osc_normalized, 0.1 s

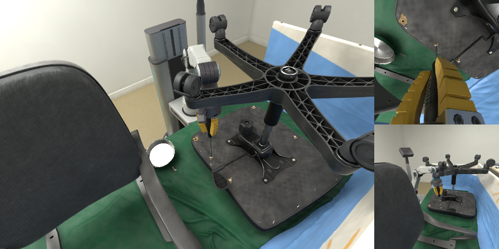R 472 -192 989, 12 -6 -99, 64 77 3, 16. Camera 837 -494 1549, -59 33 -74, 56 82 -9

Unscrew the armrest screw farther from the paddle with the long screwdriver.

[0.000, 0.000, 0.000, 0.000, 0.000, 0.000, 0.91]
